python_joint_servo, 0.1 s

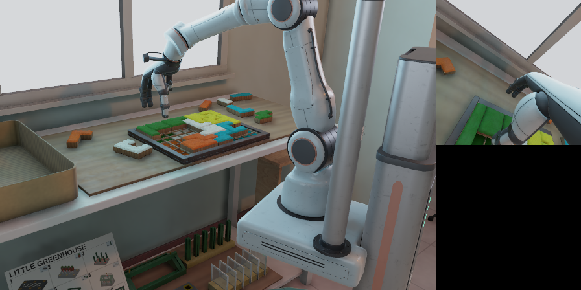R joints 9 12 101 -27 38 17, 687 -114 103, 0 0 -100, 91 -41 0, 114, tips 21 -1 177, 34 134 178, 9 134 178, -14 56 93, -30 56 85. Torso joints 360. Base. Camera -276 1069 570, 47 -80 -37, -85 -52 4
arm.servo_j([0.156, 0.205, 1.767, -0.474, 0.655, 0.305])
arm.gripper.move(0.114)
arm.move_thumb(0.021, -0.001, 0.177)
arm.move_index(0.034, 0.134, 0.178)
arm.move_middle(0.009, 0.134, 0.178)
arm.move_ring(-0.014, 0.056, 0.093)
arm.move_little(-0.030, 0.056, 0.085)
torso.move(0.360)
base.move(0.000, 0.000, 0.000)

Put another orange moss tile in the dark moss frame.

arm.servo_j([0.041, 0.268, 1.680, -0.663, 0.764, 0.560])
arm.gripper.move(0.116)
arm.move_thumb(0.021, -0.002, 0.177)
arm.move_index(0.034, 0.135, 0.178)
arm.move_middle(0.009, 0.135, 0.178)
arm.move_ring(-0.014, 0.057, 0.094)
arm.move_little(-0.030, 0.056, 0.084)
